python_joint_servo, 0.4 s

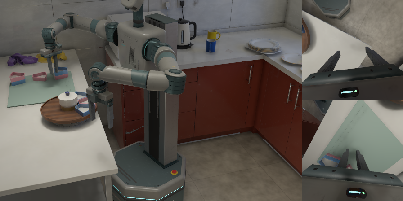R joints 86 82 -84 127 -89 92 -55, 425 -442 119, 0 1 -100, 98 17 0, 28. L joints 99 62 -91 111 -83 95 -116, 544 372 180, 0 0 -100, -26 97 0, 104. Torso joints 674. Base. Camera 1265 1701 1104, -53 -70 -48, -79 61 0
right.servo_j([1.499, 1.431, -1.462, 2.220, -1.550, 1.601, -0.956])
right.gripper.move(0.028)
left.servo_j([1.734, 1.085, -1.589, 1.934, -1.456, 1.660, -2.028])
left.gripper.move(0.104)
torso.move(0.674)
base.move(0.000, 0.000, 0.000)

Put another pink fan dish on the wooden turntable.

right.servo_j([1.435, 1.584, -1.455, 2.014, -1.582, 1.555, -0.901])
left.servo_j([1.734, 1.084, -1.589, 1.933, -1.456, 1.661, -2.028])
